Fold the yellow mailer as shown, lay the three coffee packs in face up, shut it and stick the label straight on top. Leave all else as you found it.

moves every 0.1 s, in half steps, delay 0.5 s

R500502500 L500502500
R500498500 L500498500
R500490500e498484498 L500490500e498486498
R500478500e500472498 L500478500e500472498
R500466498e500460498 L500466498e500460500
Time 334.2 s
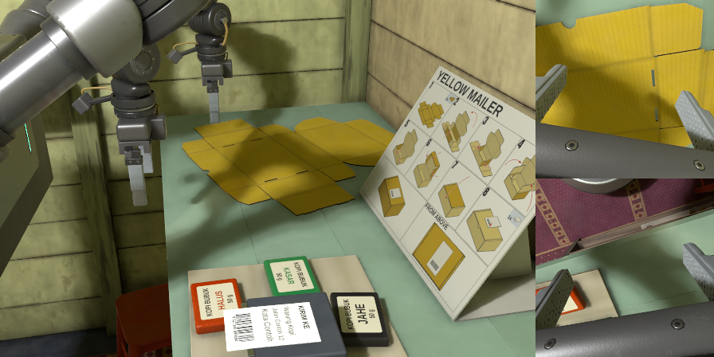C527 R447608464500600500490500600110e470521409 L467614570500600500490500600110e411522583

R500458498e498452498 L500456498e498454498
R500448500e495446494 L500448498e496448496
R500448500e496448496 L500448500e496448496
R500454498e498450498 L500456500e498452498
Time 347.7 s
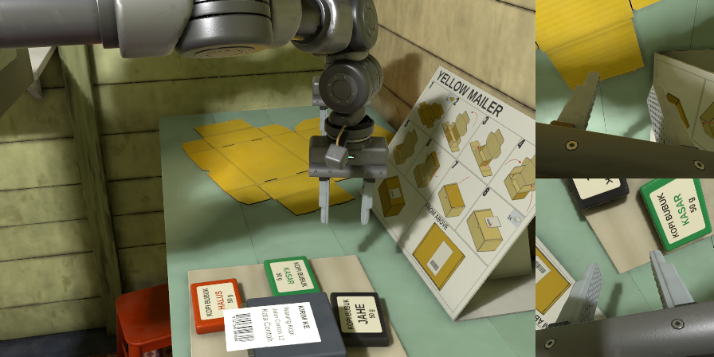C527 R528612441500600500400500508049e488525399 L535612519500600500600500492049e476522526

B509501570
B509501575
L498502500 B509501576
R498502500 B509501576
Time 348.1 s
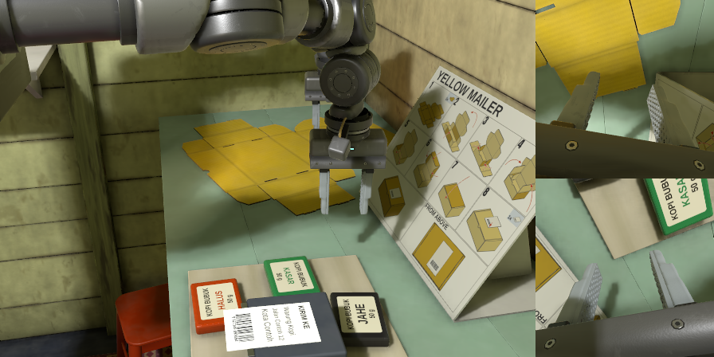C527 R529612452500600500400500501049e492525407 L530612529500600500600500499049e471522533

B509501571
B508501564
B507500555
L502500498 B505500543
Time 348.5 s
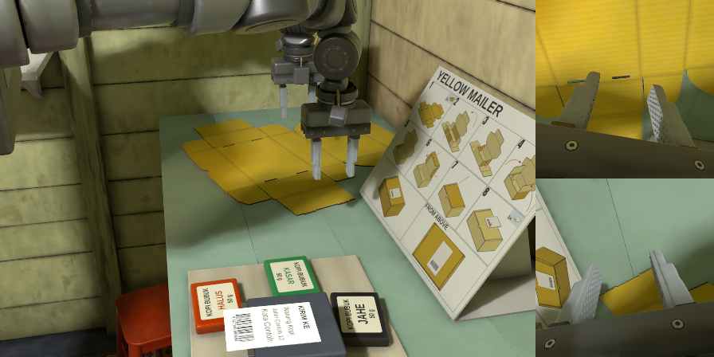C527 R527612484500600500402500481049e500525433 L513612561500600500598500519049e454522552

R502502496 L504500496 B504500530
B502500516
R504502496 L504502496
hold
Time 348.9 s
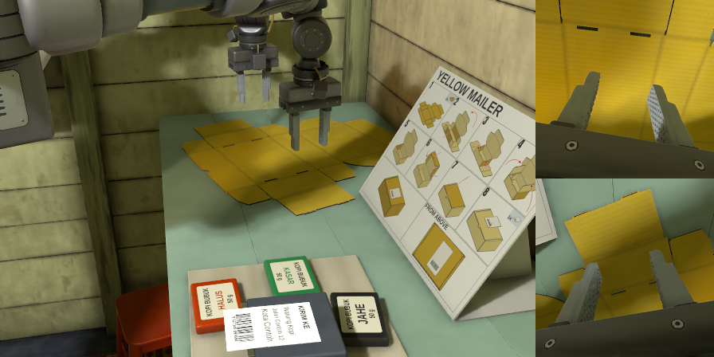C527 R518612517500600500408500461049e502525461 L487612589500600500592500539049e432522568

L502500498
hold
hold
hold
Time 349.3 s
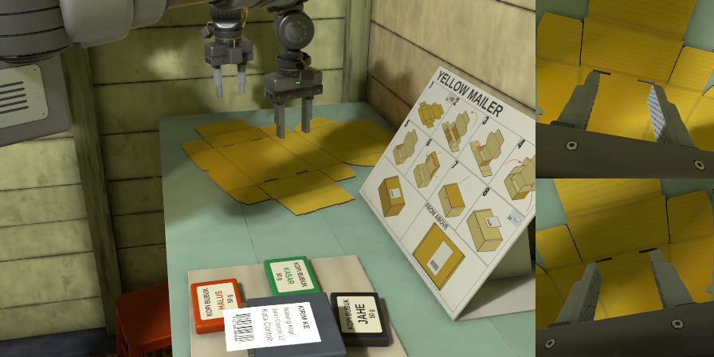C527 R512612531500600500412500452049e501525473 L475612599500600500588500548049e421522573

hold
R500506498 L500504498
R500522500 L500522500
R500546500 L500546500e508536495
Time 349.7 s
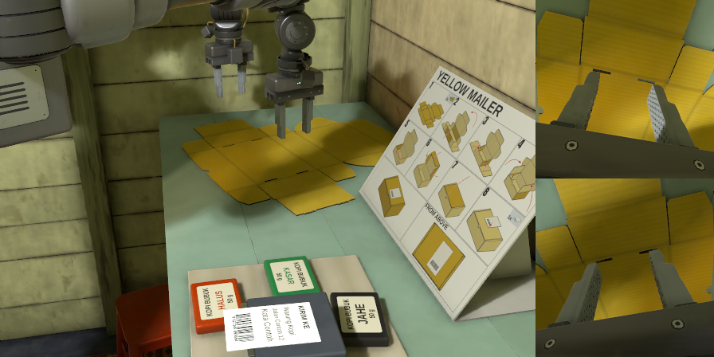C527 R512612530500600500412500452049e502525473 L475612598500600500588500548049e422522573

R500576500 L500576500e511560487
R500596502 L498596500
R500600500 L498600500
R500590500 L498590500
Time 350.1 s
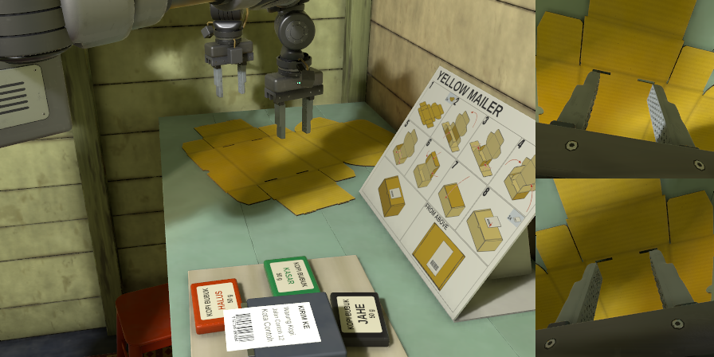C527 R512612530500600500412500453049e502525473 L475612598500600500588500548049e422522573

R498566500 L500568500
R500544500 L502546500
R500530500 L502532500
R502524500 L500524502
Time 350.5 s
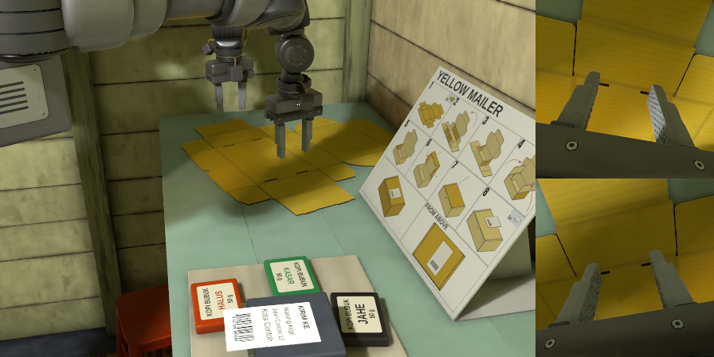C527 R512626530500600500412500452049e499534475 L475625598500600500588500548049e424533570

R500518500 L500518500
hold
hold
R495520487498496500500 L488522483500496502500
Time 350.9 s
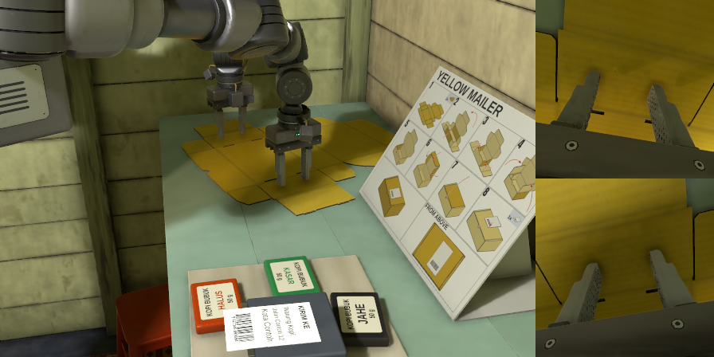C527 R512640530500600500412500453049e493545477 L475640598500600500588500548049e427547563

R489520469498494500500 L476524464498494502500
R485522451498492500500 L466524441498494502500
R482522440500492500500 L460524426498494500500
R481522432500490500500 L455524414498492500500
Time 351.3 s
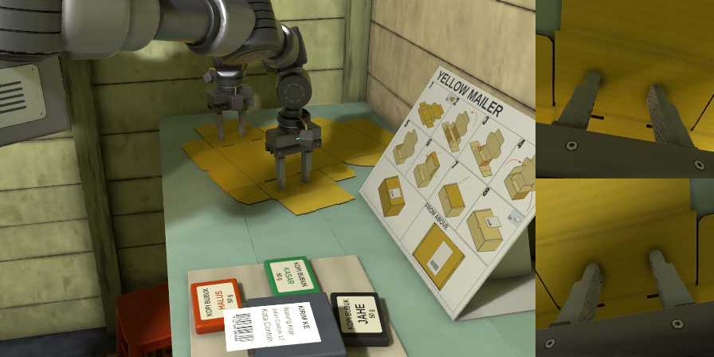C527 R512641530500600501412500453049e491547478 L475641598500600500588500548049e428549561

R478522428498488500500 L454524410498490500500
R478522428498488500500e548494443 L454522410498490500500
R478522430500488500500 L452522413498490500500
R478522428500488500500 L450522409498490500500
